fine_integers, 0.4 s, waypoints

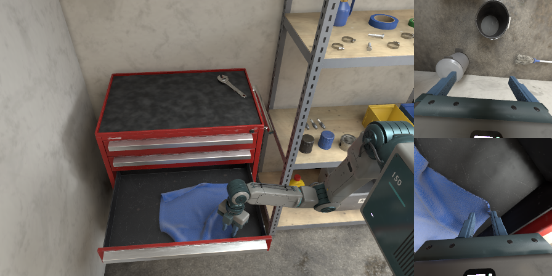R 481 -297 702, 12 13 -99, -72 69 0, 32. L 724 240 871, 0 0 -100, 0 100 0, 110. Camera 615 338 1779, -6 -74 -68, -100 8 0
48114,-29724,70167,-11640,27446,1040,3229,72375,24009,87088,9,-31400,-1,11000

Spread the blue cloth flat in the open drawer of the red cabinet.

58521,-37216,71205,-4112,29394,354,3529,72423,23971,87056,9,-31407,-2,11000
